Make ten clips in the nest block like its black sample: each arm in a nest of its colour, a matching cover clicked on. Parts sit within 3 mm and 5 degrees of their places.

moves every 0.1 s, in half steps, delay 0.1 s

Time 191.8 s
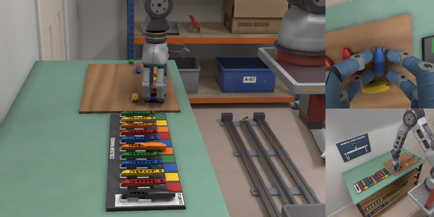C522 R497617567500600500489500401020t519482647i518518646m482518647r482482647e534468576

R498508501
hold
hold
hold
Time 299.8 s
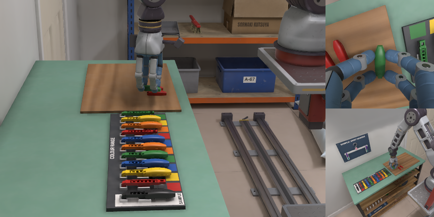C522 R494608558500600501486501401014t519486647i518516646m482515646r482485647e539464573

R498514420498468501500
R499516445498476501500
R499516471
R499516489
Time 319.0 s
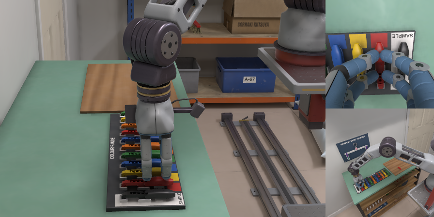C522 R502613455504600501508500400000t519493647i518508647m482510646r482491647e546498518

R500516500t500503499i500496498m500498499r500502499
R501534502t500506498i500492497m500495498r500505498
R502548504i500493497
R502548504t500509496i500490496m500492496r500508497
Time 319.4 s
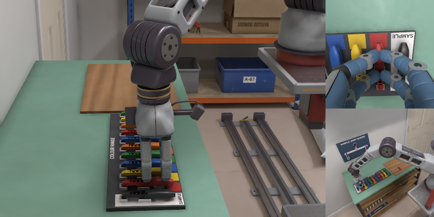C522 R502614454504600500508500400000t519493648i518506646m482507646r482494646e546499517

hold
hold
R502542504
R502516504
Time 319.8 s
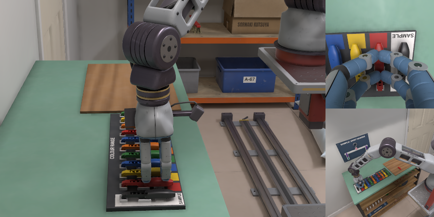C522 R502615454504600500508500400000t519493647i518505645m482507645r482495645e546500517

R501490502
R501484502
Ri500490496m500491497r500507497
Rt500509496i500488495m500490496r500509496
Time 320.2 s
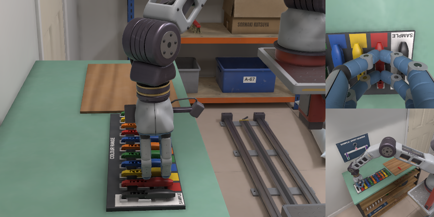C522 R502613455505600501508500400000t519495647i518506646m482507646r482495646e546498518

Rt500510495i500487494m500489495r500510495
R501496502i500486494m500488495
R500488509t500505497i500492496m500494497r500505497
R498480519t500495499i500504499m500504500r500495500
R498480541t500488500i500511500m500511501r500488501
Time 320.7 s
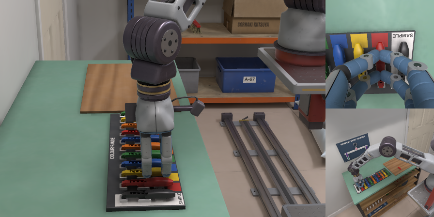C522 R502612455504600501508500400000t519494647i518506646m482506646r482495646e547497518

R499484565i500512501m500511501
R498488590501500502500t500493500r500492501
R497494606
R497498614
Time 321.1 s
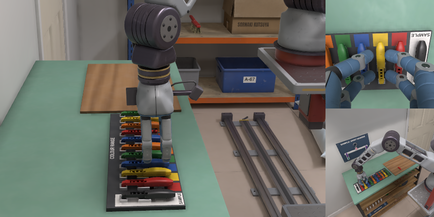C522 R501609467504600500508500400018t519483647i518517647m482517647r482484647e547488525

R497500614500502500500
R497500614
R497500614501500502500
R497500614
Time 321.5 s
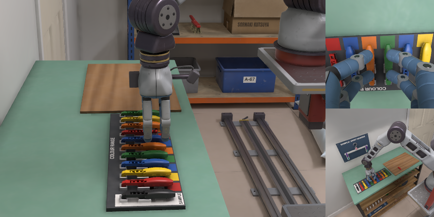C522 R500608490503600500507500400020t519482646i518518647m482518647r482482647e545477537

R498500613
R497500614
R497500614
R497500614501500502500
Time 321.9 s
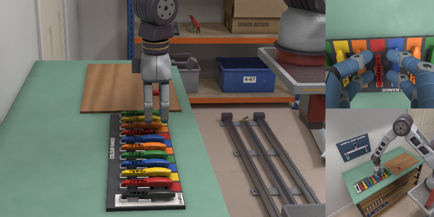C522 R500608514502600500507500400020t519482646i518518647m482518647r482482647e544470549

R497500614
R497500614
R497500614
R497500614501502502500
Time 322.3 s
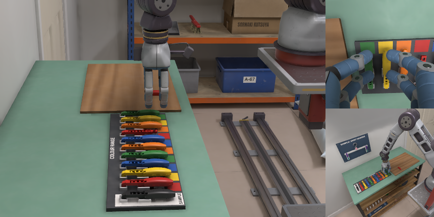C522 R499608537502600500507500400020t519482646i518518647m482518647r482482647e542465561

R497500614
R497502614
R497506611
R497512602
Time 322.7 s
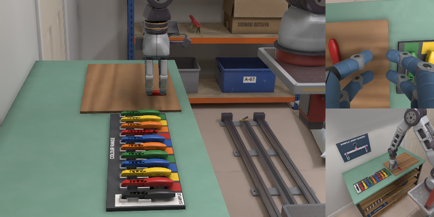C522 R498608560501600500507500400020t519482646i518518647m482518647r482482647e541462574

R497518587501500502500
R498522564
R499520543
R500512522
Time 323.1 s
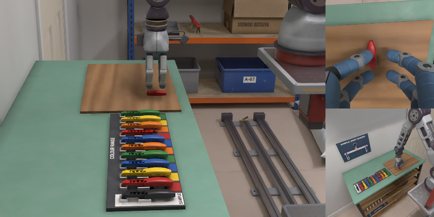C522 R497612578500600500507500400020t519482646i518518647m482518647r482482647e538463584

hold
R500500500
hold
R499502498
R499510498500502500500
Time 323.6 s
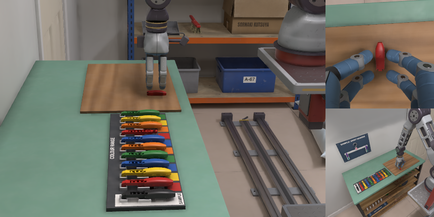C522 R497613581500600500507500400020t519482646i518518647m482518647r482482647e536464586

R499520498
R499522498
R499520498
R498516501
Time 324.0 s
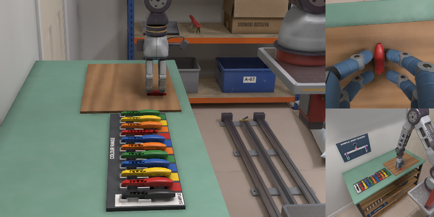C522 R497616581500600500506500400020t519482646i518518647m482518647r482482647e534466585

R498514501
R500510500
hold
hold
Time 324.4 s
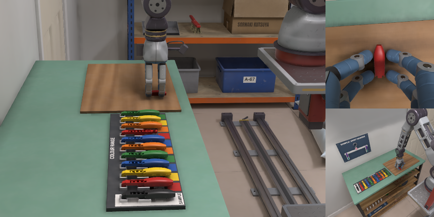C522 R497619581500600500506500400019t519482646i518518647m482518647r482482647e532468585

Rt500501500i500498500m500498500r500502500
R500504500t500504500i500495500m500495500r500505500
Rt500504500r500505500
Rt500504500i500495500m500495500r500505500
Rt500502500i500496499m500497499r500503499
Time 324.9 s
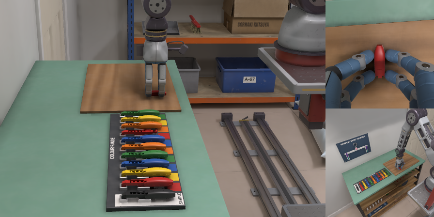C522 R497619581500600500506500400015t519485647i518516647m482515647r482485647e532468585

R501504502t500504498i500493497m500494497r500507497
R501496502
R503484501r500506498
R500470500r500505498
R500466500
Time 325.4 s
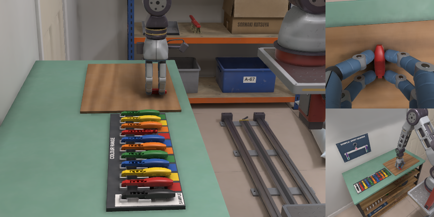C522 R497617581500600500506500400014t519485646i518515646m482514646r482486647e533467585

R500476500
hold
hold
R498488487
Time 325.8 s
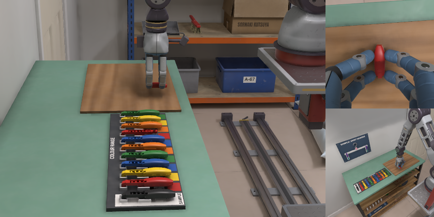C522 R497613581500600500506500400014t519485646i518515646m482514646r482485646e536464586

R498476470
R499474440
R499484418
R497492401
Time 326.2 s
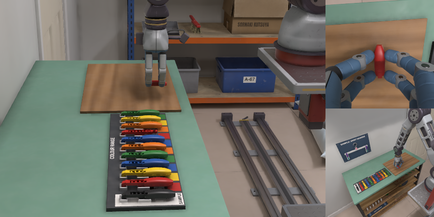C522 R497609573500600500506500400014t519485646i518515646m482514646r482485646e539462582

R499496395500498500500
R498498394
R498500394
R498502394
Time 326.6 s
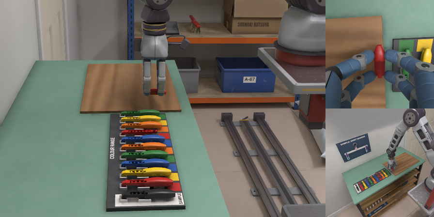C522 R497608551500600501507501400014t519485646i518515646m482514646r482485646e541463570

R497500392
R498500394498498501500
R498504394
R498508403
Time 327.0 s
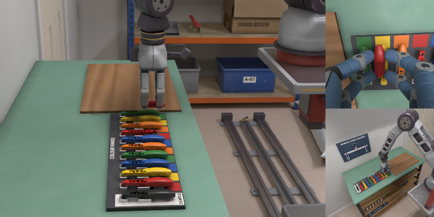C522 R496608529500600501507501400014t519485646i518515646m482514646r482485646e542467558

R499512413499498498500
R498514434
R498514452
R499514476498500501500
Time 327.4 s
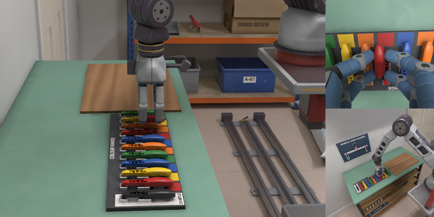C522 R496611513501600501508501400014t519485646i518515646m482514646r482485646e542472548

R500514491
R500512500
R500510500
hold
